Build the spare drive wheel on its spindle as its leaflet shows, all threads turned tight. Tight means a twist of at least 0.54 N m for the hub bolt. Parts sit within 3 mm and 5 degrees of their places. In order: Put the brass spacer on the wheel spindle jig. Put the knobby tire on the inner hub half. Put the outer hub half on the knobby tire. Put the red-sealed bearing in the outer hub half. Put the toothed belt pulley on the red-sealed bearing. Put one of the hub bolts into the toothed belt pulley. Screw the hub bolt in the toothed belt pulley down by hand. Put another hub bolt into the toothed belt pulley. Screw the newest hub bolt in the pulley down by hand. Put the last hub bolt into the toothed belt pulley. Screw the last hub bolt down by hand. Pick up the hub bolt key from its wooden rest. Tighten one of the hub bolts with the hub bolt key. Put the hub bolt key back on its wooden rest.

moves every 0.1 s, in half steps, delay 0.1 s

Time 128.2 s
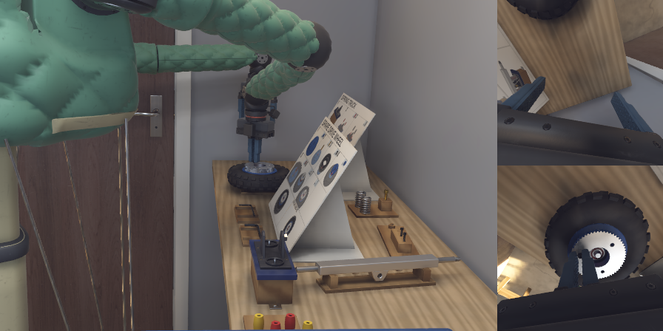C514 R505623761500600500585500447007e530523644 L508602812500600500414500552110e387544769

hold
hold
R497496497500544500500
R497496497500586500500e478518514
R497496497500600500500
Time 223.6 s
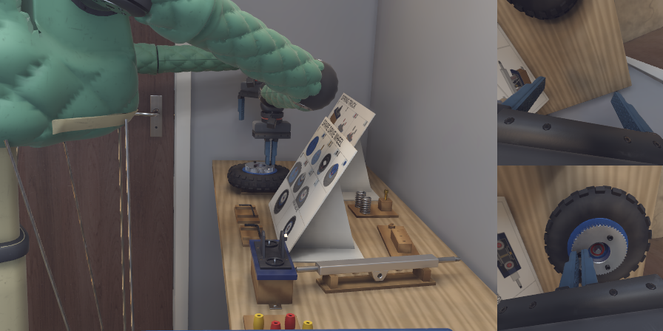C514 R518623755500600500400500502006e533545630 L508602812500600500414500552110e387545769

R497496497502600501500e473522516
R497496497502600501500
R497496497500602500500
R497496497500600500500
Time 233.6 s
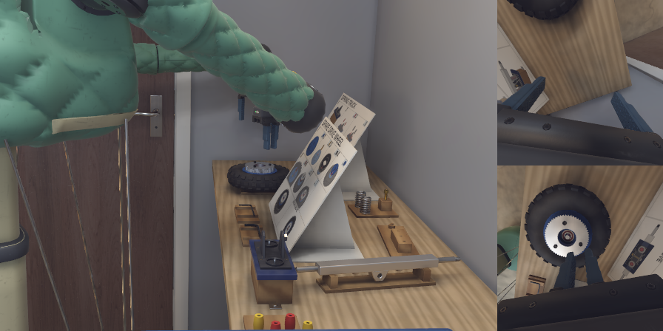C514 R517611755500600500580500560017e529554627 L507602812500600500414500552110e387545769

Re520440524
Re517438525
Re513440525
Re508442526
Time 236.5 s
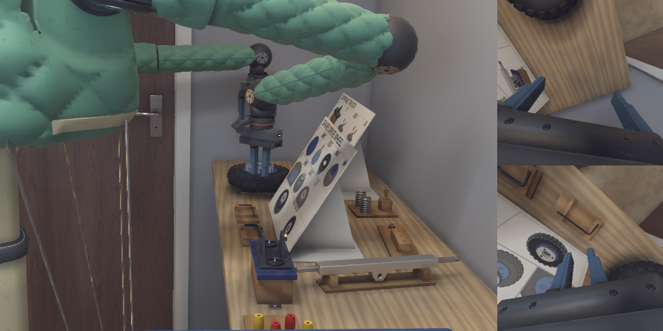C514 R508618693500600500411500546024e568517589 L507602812500600500414500552110e387545769

R494538460500432500500e498504499
R495546476500438500500e495508511
R497546488500450500500
R498524495500472500500
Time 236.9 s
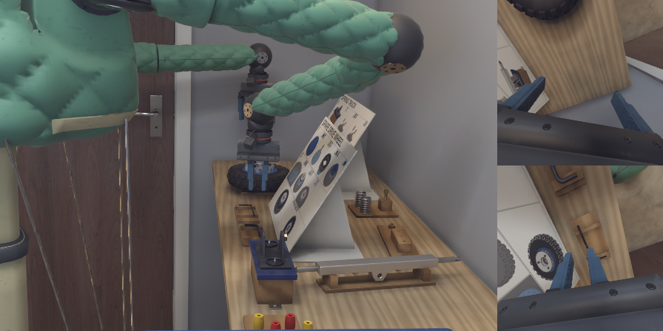C514 R507627686500600500400500498024e568517589 L507602812500600500415500552110e387545769

hold
hold
R495516496
R489536495
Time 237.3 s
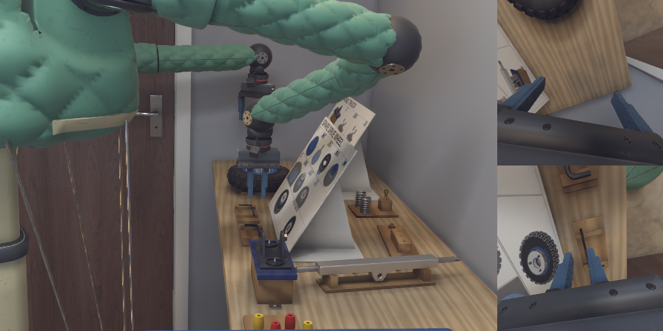C514 R507629686500600500400500490024e567519589 L508602812500600500414500552110e387545769

R489542495
R493536497
R495528498
R497520497
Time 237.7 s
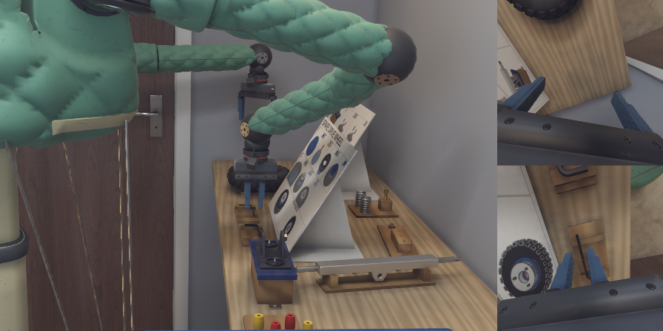C514 R505639685500600500400500490024e565525590 L508602812500600500414500552110e387545769

R497512497
Re495502511
hold
R499496497500500500476
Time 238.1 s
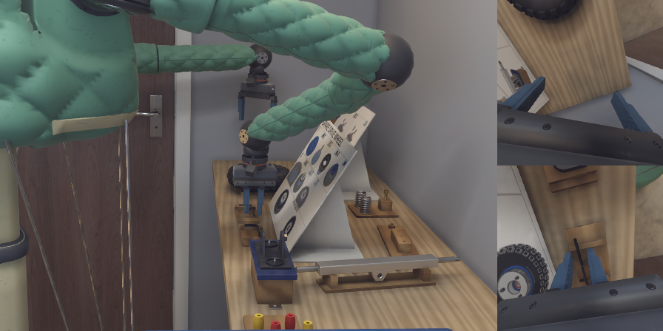C514 R505641685500600500400500490024e565525591 L508601812500600500414500552110e387545769

hold
hold
hold
hold
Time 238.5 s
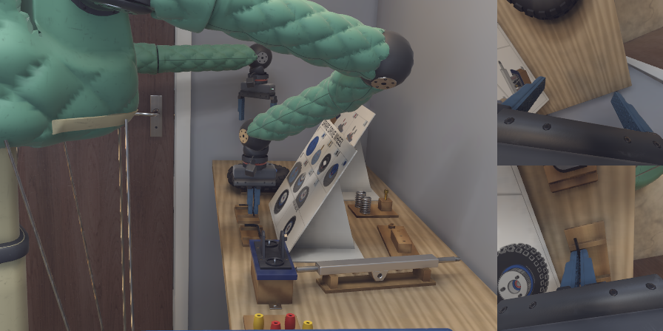C514 R505641685500600500400500490003e565525591 L508602812500600500414500552110e387545769

hold
R499476497 L492484479496504498460
R499452497 L487470457491508496460
R499426497 L479454434486512492460
R498410499502498501500e512452499 L472446420481514489460
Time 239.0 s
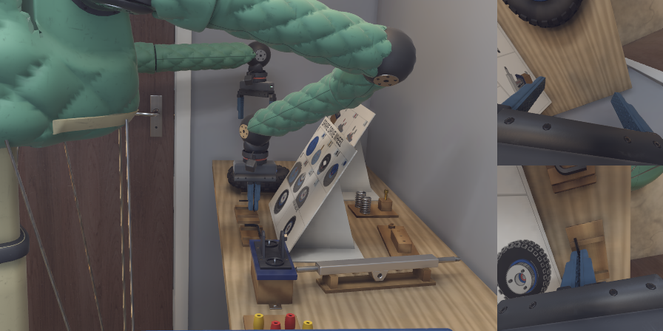C514 R505634685500600500400500490003e567520589 L506598806503600496417505555097e381545770

R495404506505486502500e512448499 L471442413479516488460
R494402519509472504500e512446499 L470440410479518488460
R489408530517456506500e511452496 L471440408479518488472
R485418537522446505500 L472440411480516487500
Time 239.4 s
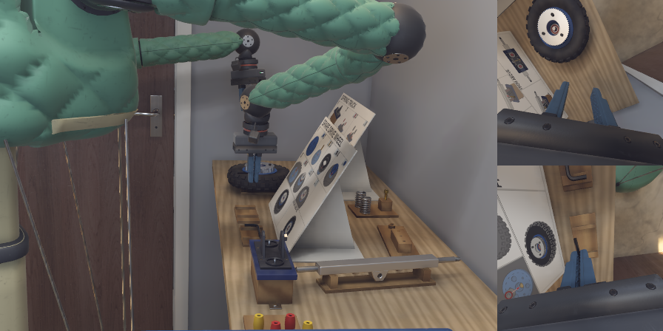C514 R504613688498600506403499475003e570507588 L500586788510598481426520564020e369544770

R484422541525440502500 L471438408480516487500
R483426543529440500500 L472440411480516487500
R482426540529440498500e503470497 L470438410481516485500e470496498
R484426541530442496500e503470497 L470438410481516483500
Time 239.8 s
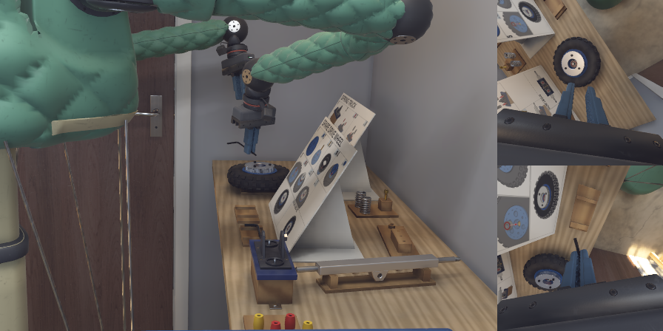C514 R500597698490597522424507435003e571499586 L494573768517592466437537568020e359543770

R484426541531442494500e503472499 L470438410481516483500
R482426540533442491500e500476500 L471440408481514483500
R483422543534444487500e499476502 L471436408480514482500e475502493
R483422543537446486500e500472504 L472434411481514483500
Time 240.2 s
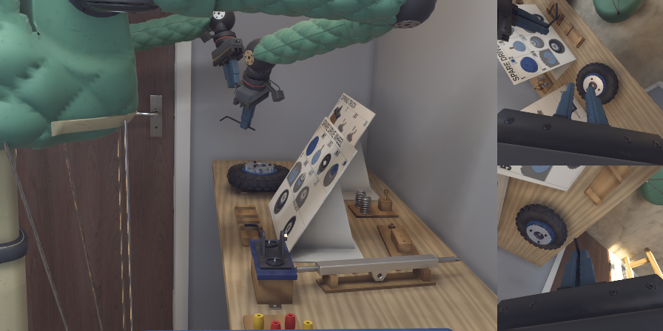C514 R496580708482590539460529413003e572491585 L487560749524584452450553569020e349540769

R482430540536446483500e498482504 L471442413481514483500e483514494
R484420541537448481500e499480506 L473438418482514481500
R484422541538450480500e497476507 L478450431488510484500e486502492
R483428538539452476500e496478509 L482466446490508489500
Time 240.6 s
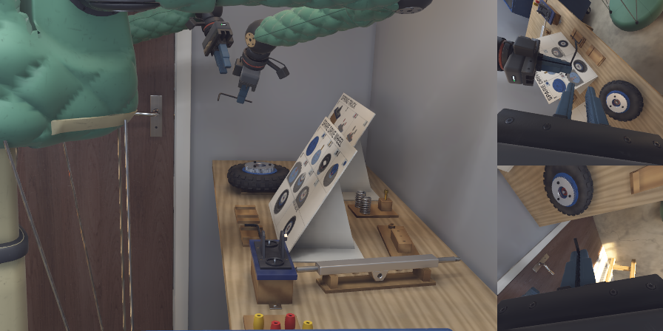C514 R493564717474581553501555417003e572485585 L482547731529574440465567566020e343540768

R486438531536460479500e496482509 L489480471494504495500e505516498
R489448524527472484500
R494468513515484491500
hold
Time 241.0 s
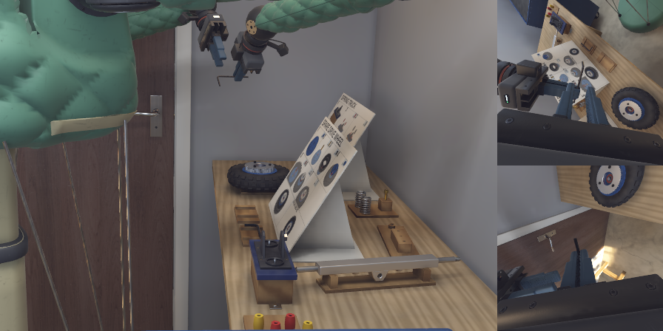C514 R490552724470571563530570435003e572481585 L480544727530571436469570564020e342541768

L500496496
hold
hold
hold
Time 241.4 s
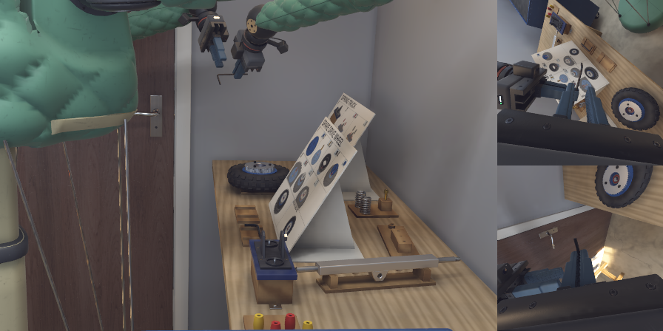C514 R490552724469571563531570436003e572481585 L480544726530571436469571564020e342541768

hold
R497498497
L500498496
hold
L500496496
hold
L501502492
L506514481
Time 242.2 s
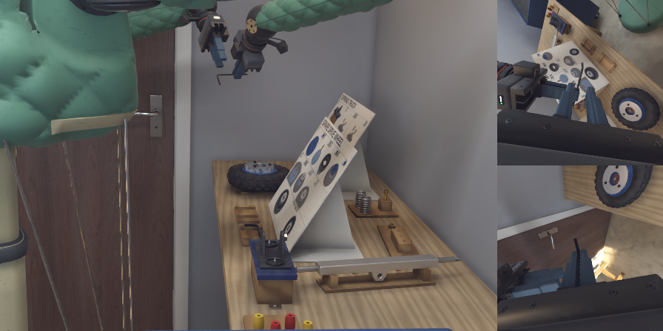C514 R490553724469571563530570436003e572481585 L480545726530571436469571564020e343541768

L510520474
L513522471498500499500
L512522473
L510524472
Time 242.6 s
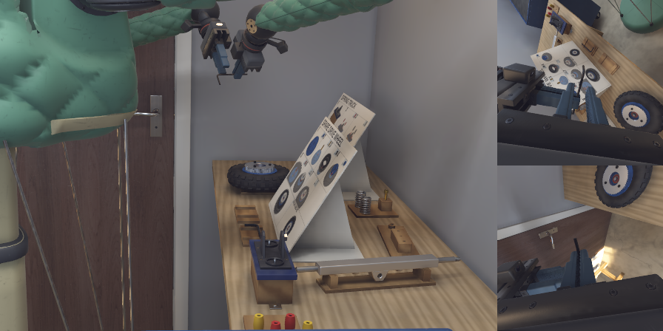C514 R490553724469571563530570436003e572481585 L483550721530570436470571563020e345546766

L507516479
L503506488
hold
hold
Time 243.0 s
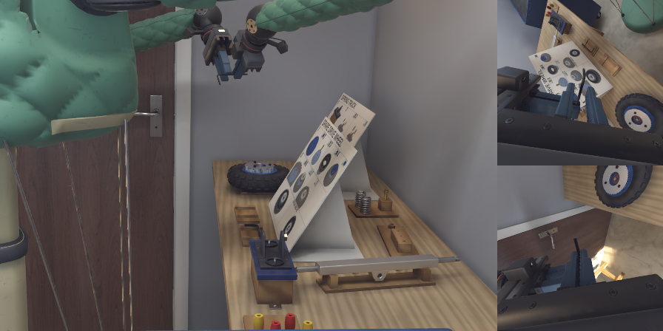C514 R490553725469571563530570436003e572481585 L484553718530570436470571563020e346547766

L500496496500500500480
hold
hold
hold
hold
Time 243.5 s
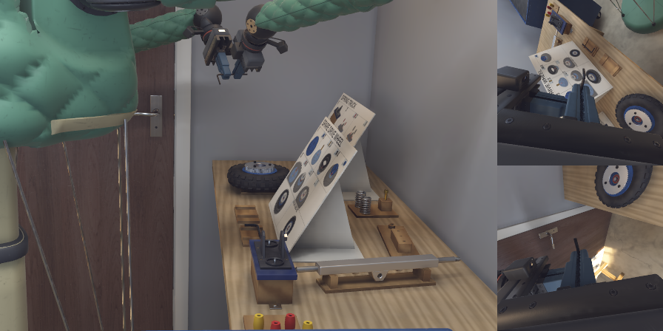C514 R490553724470571564530570436003e572481585 L484553718530570436469571563003e346548766

hold
R498498495500500500517
hold
hold
R497496497 L499498497
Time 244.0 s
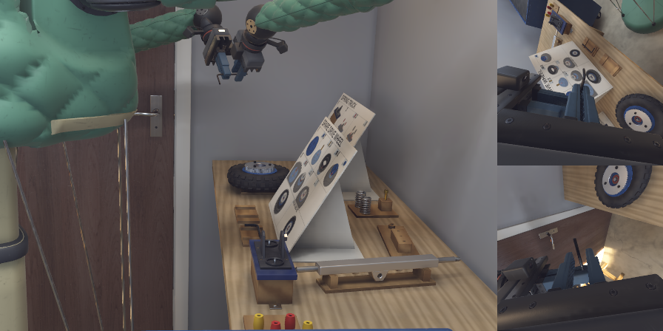C514 R490553724470571564530570436020e572481585 L484553718530570436470571563003e346548766

R500490491
R504482482
R510474474
R512468468
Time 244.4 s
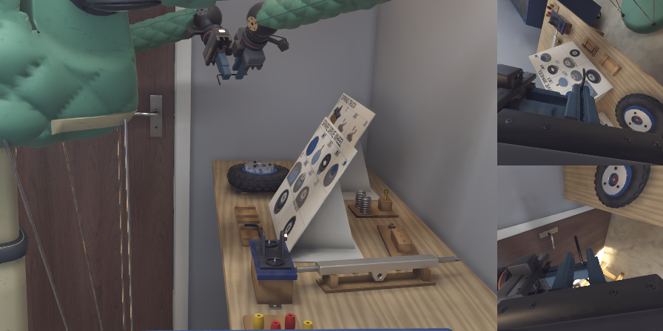C514 R491549722470571564530570436020e572479582 L484553718530570436470571563003e346548766

R511468470
R508470473
R506480481
R502490490
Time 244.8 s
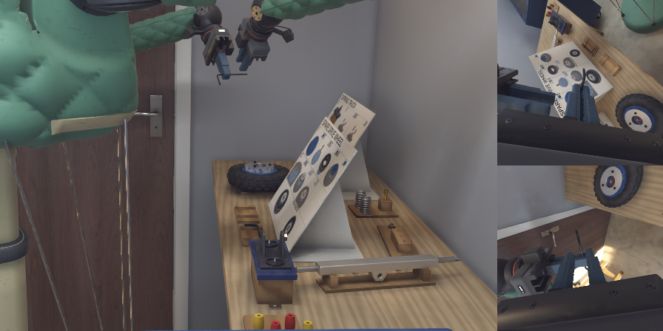C514 R494544717470571564530570436020e574475576 L484553718530570436470571563003e346548766

hold
hold
hold
L506512507502492510500
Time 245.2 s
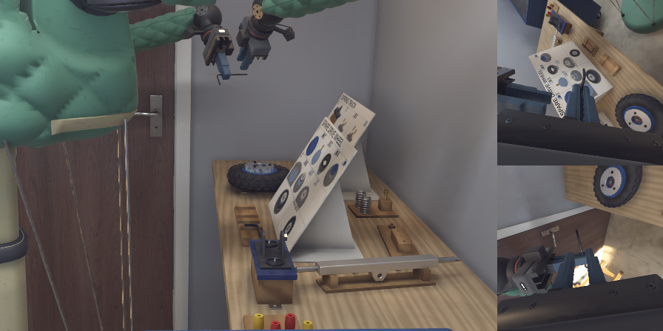C514 R494544717470571563530570436020e574475576 L484553718530570436470571563003e346548766

L513532519506484520500
L523550532511476529500
L531564543513468534500
L533574548516460538500
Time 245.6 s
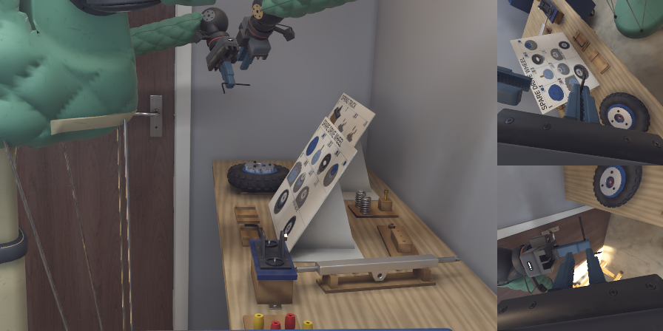C514 R494544716470571563530570436020e574475575 L489564726525580445445559560003e352548767

L533576550519458537500
L532572551519456535500
L532572551520454533500
L534574552522454530500
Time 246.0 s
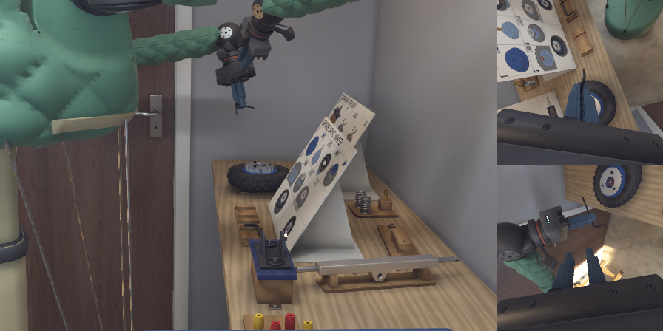C514 R494544717470571563530570436020e574475576 L497581738517592463415532542003e362550767

L533572550523454528500
L532572551523452526500
L532572551525452522500
L533568550525452518500
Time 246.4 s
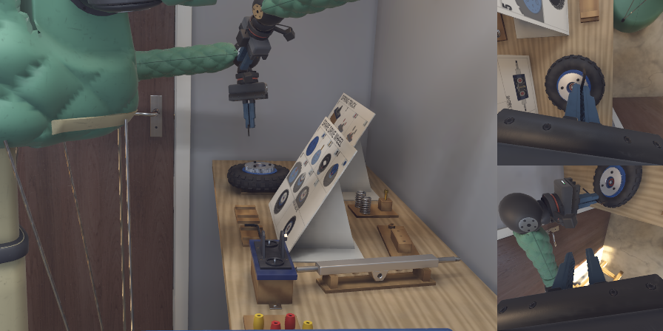C514 R494544716470571563530570436020e574475576 L504598750507598483401509512003e374555765

L530562546524456515500
L522548534521466512500
L514534522516476507500
L507516510510486502500
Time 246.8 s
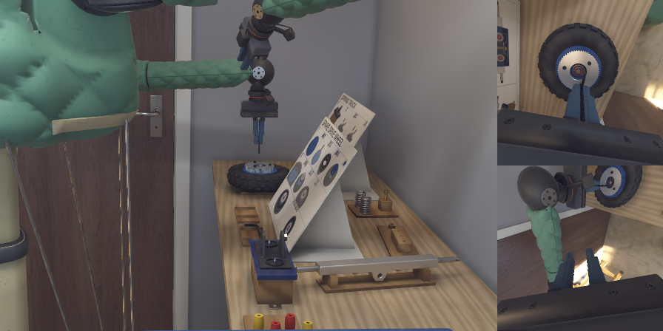C514 R494544716470571563530570436020e574475576 L509610758500600499401500486003e382559762

hold
hold
hold
L486502492500482500500
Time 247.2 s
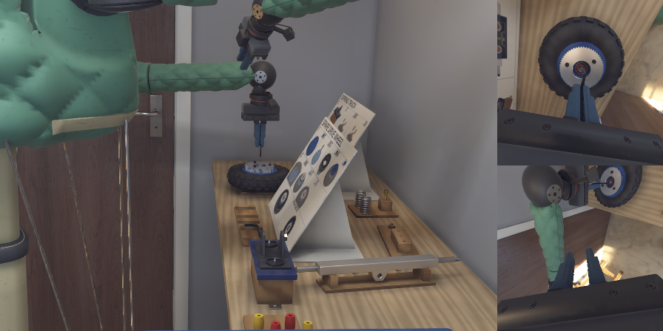C514 R494543716470571563531570436020e574475576 L509611759500600501401500484003e382559762

L472510483500464500500
L467512481500458500500e484516491
L471508482499462502500
L481504489499478502500
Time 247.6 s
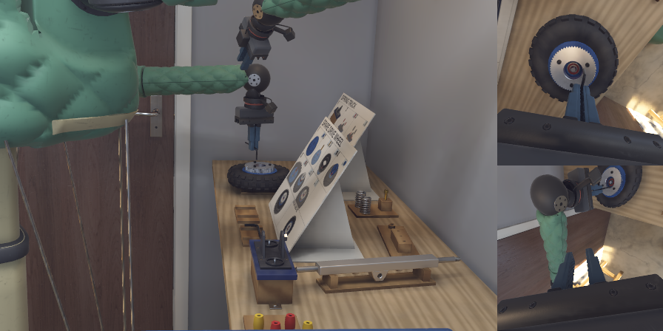C514 R494544716470571563530570436020e574475576 L503613756500600500410500457003e377561761

L492500494500492500500
hold
hold
L502502495
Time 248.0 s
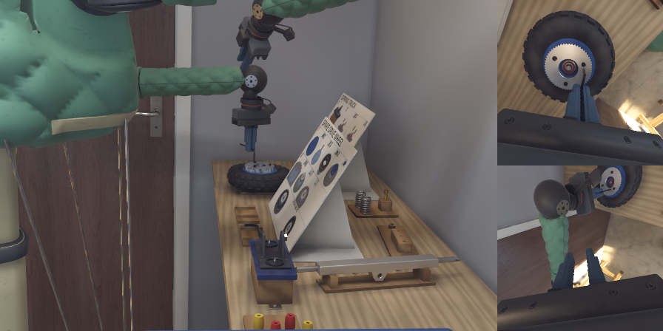C514 R494544716470571563530570436020e574475576 L502614755500600500412500453003e376562761

L502504495500502500500
L502506495500504500500
L502506495
L501504494
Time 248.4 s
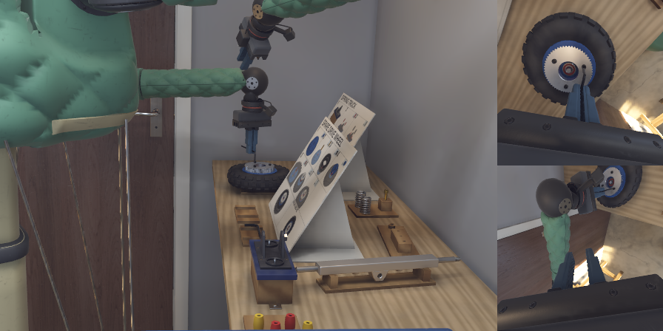C514 R494544716470571563530570436020e574475576 L503616755500600500411500455003e376563760

L500502496
L499502497
L499504497
L499502497
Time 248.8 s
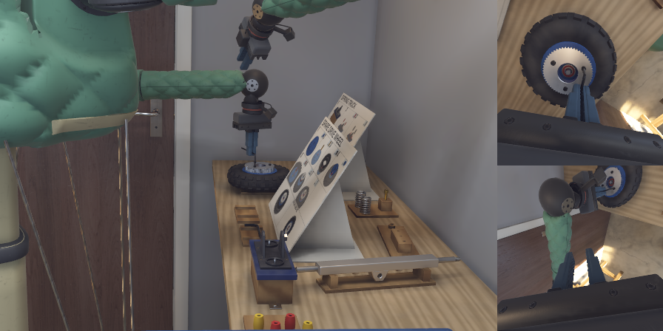C514 R494544716470571563530570436020e574475576 L503617754500600500411500455003e376563760

L499502497
hold
hold
hold
L503498499502510501500
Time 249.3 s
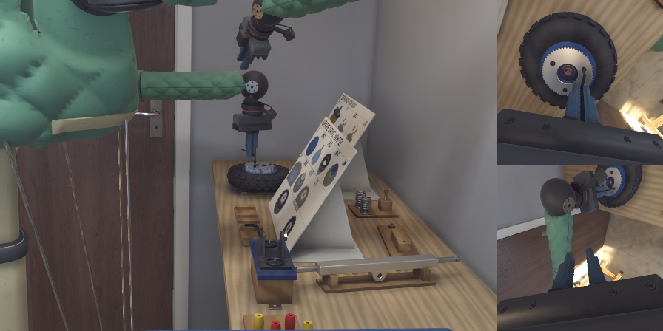C514 R494544716470571563530570436020e574475576 L503618754500600500411500455003e376564759

L504498500502520501500
L505498498500524500500
L508498497500524500500
L509498495502524501500
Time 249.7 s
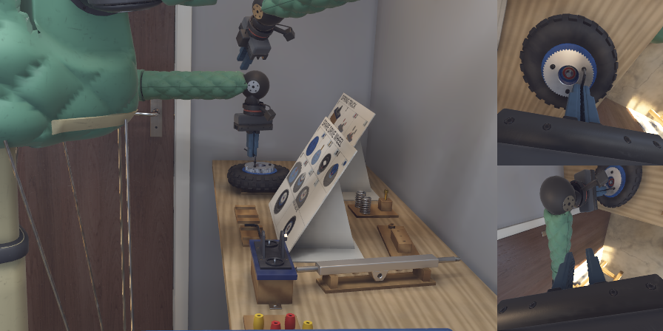C514 R494544716470571563530570436020e574475576 L504618755499600500405499468003e378562760

L510498493502524501500
L512496492502524501500
L512496492503524503500
L515496491503524503500
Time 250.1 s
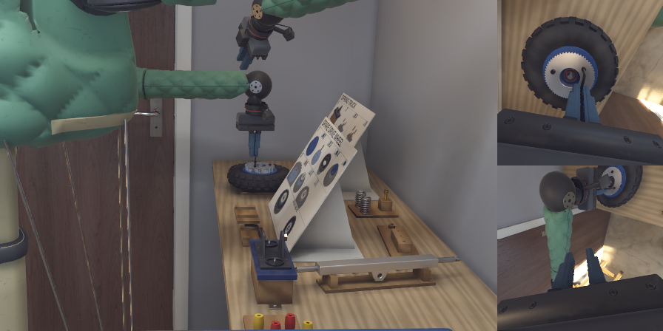C514 R494544717470571563531570436020e574475576 L506618755497600501401498485003e381561761

L516496489501524503500
L516496488501526503500
L518496488501526503500
L519498487499526502500e532492501
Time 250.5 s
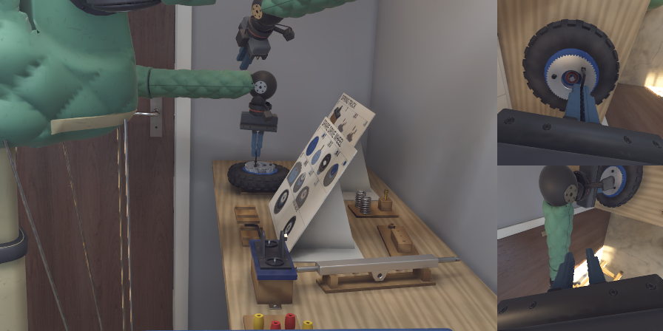C514 R494544717470571563531570436020e574475576 L507617755494600504400493502003e385560761

R500498496 L519498487498524499500
L517498486499516497500
hold
hold
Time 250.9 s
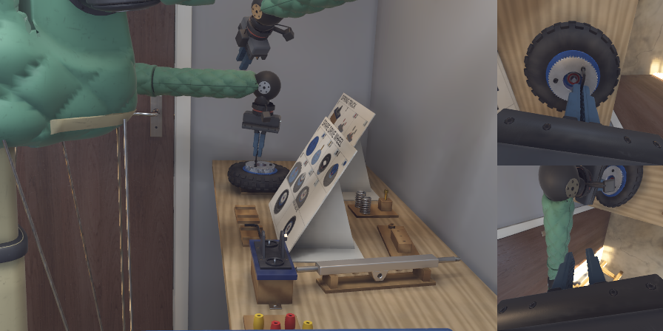C514 R493544717470571563531570436020e574475575 L508617755492600505401491514003e387558762

L509498489497498492500
L503500493496490489500
L498500495494486489500
L495502498496486489500
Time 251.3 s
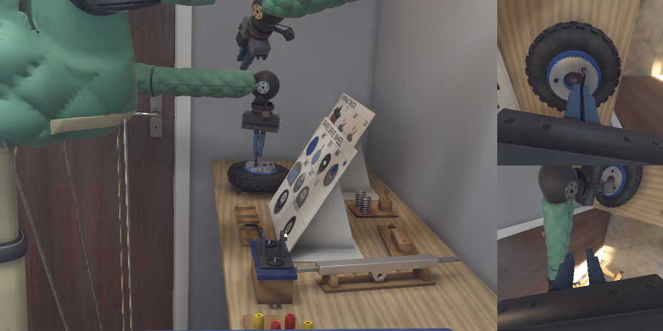C514 R494544716470571563530570436020e574475575 L508617755495600503401495510003e384559762

L492502499497486492500
L491500500498486495500
L496496500497488497500
L496492498
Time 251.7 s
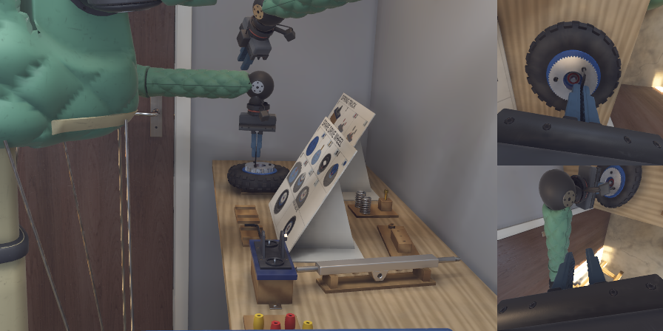C514 R494544716470571564530570436020e574475575 L507618755500600500400500500003e380560762

L496490498502496501500
L496488498502494501500
hold
L499494497
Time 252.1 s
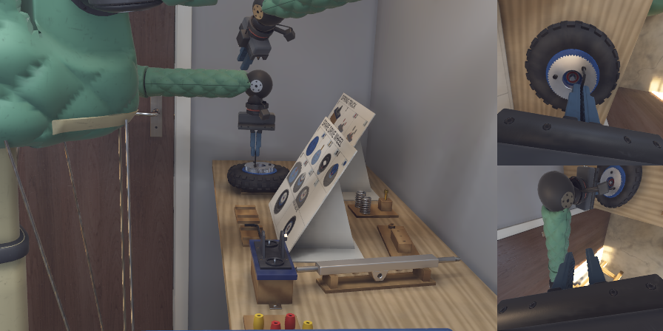C514 R494544716470571563530570436020e574475576 L506617755500600500400500496003e379559762

hold
hold
L502488496500508500500
L501478498500518500500
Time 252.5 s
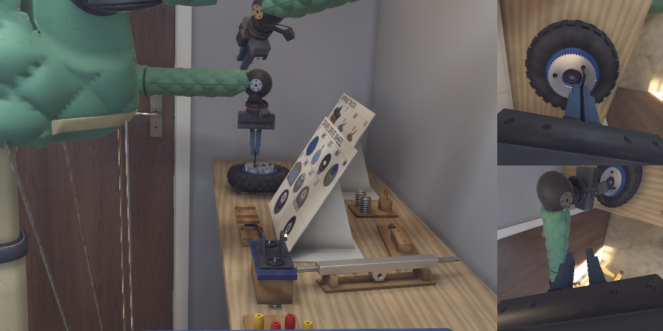C514 R494544717470571563530570436020e574475576 L506616755500600500400500498003e380559762

L504482500500546500500
L508492501500572500500
L512494503500584500500
L513496501500586500500e526476511
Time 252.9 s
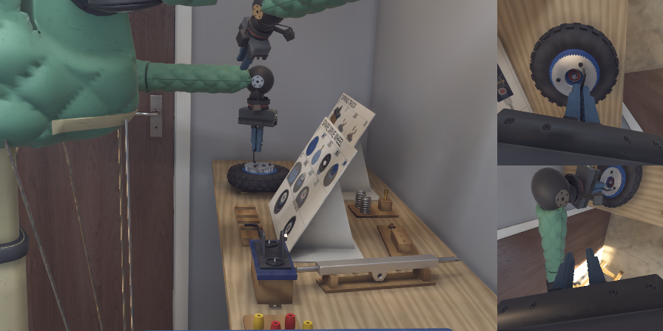C514 R494544716470571563530570436020e574475576 L508614756500600500410500544003e381555765

L513496501500586500500e526476510
L510496502500584500500e525480507
L511496500500584500500e525484507
L510496502500586500500e526486505
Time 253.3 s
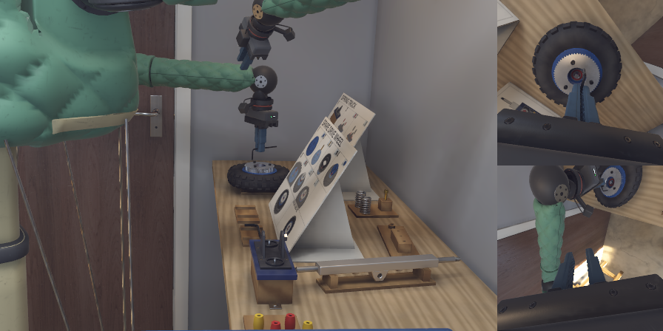C514 R494544716470571563530570436020e574475576 L511614757500600500456500590003e384549767

L510496502500584500500e527486503
L512494503500584500500e527484503
L511498500500580500500e527488503
L509496500501570498500
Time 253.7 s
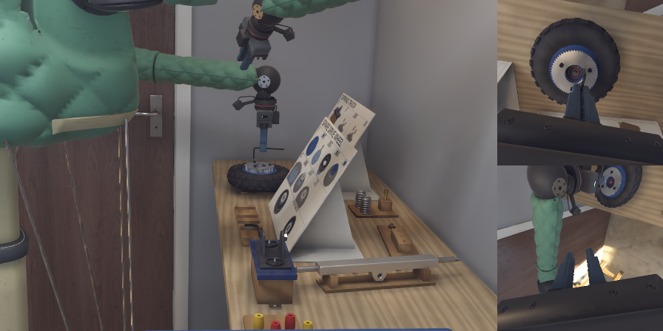C514 R494544716470571563530570436020e574475576 L513614758500600500518500598003e387545769

L504496500500542500500
L501494498500514500500
hold
hold
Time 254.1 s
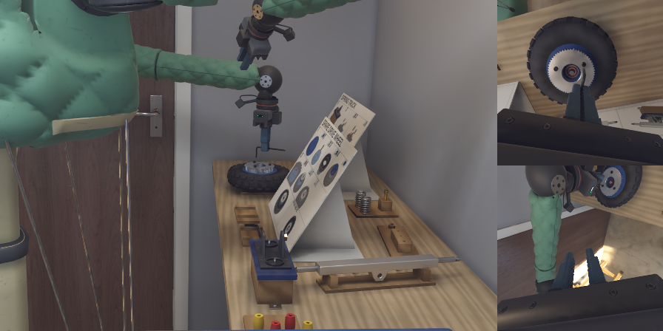C514 R494544716470571563530570436020e574475576 L514614758500600500536500593003e388544770

L497498501500486500500
L498502505500474500500
L498502505500470500500
L498502505501468498500
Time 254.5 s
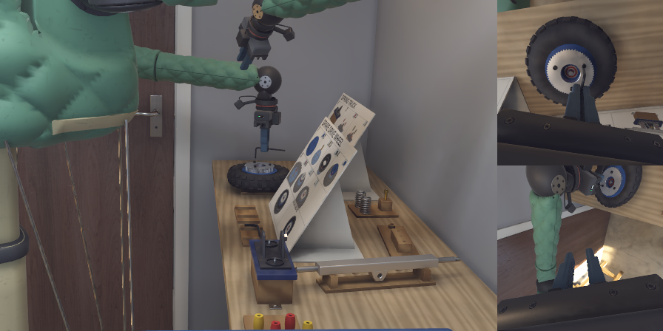C514 R494544716470571563530570436020e574475576 L513615760500600500521500598003e387545769

L498502505501468498500
L498502505500470500500
L498500504500472500500
L498500504501478498500
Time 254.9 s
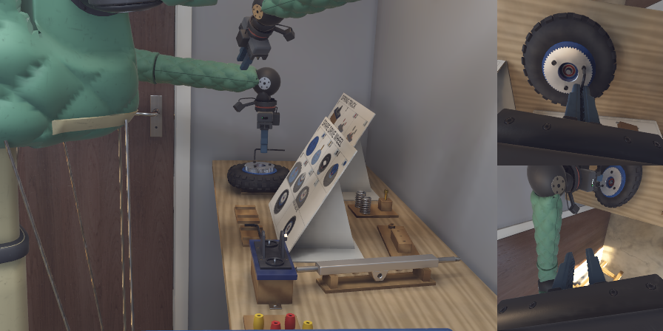C514 R494544716470571563530570436020e574475576 L513616761501600500498500600003e386547768

L499502502501488498500
L499502497500496500500
L500502496
L499502497
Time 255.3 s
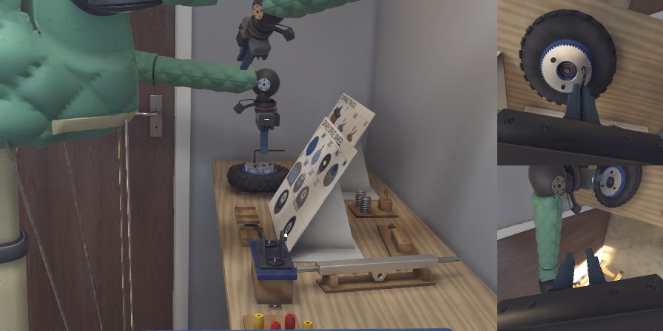C514 R494544716470571563530570436020e574475576 L513617762501600500492500600003e386548768

L499502497
L499502497
hold
L499498497
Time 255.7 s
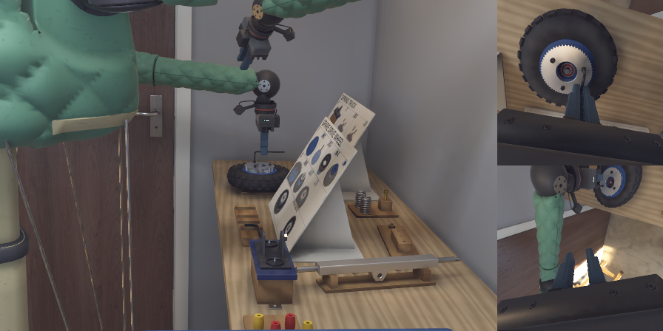C514 R494544716470571563530570436020e574475576 L513618762501600500492500600003e386548768

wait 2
L498498495502510501500
L500498491502520501500
L500498491500524500500
L498498490500524500500e513496499
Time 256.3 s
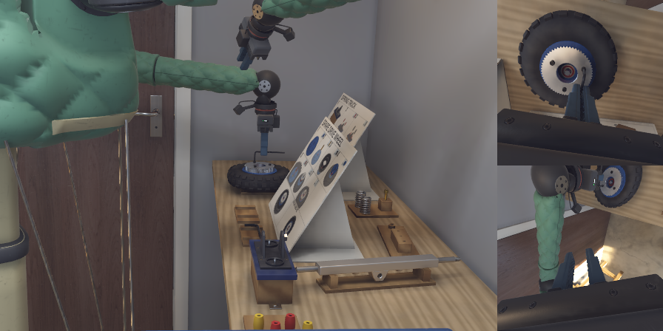C514 R494544716470571563530570436020e574475576 L513618761501600500505500600003e386548768

L495498491501524498500e511494500
L495498491501524498500
L493498490501524498500
L491496490502526496500
